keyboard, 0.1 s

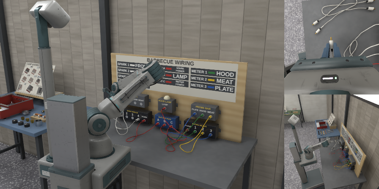R -241 624 1761, -41 88 25, 53 1 85, 12. Camera 773, 0 27 96, 100 2 0

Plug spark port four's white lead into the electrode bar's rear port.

> d10 w10 e8 x12
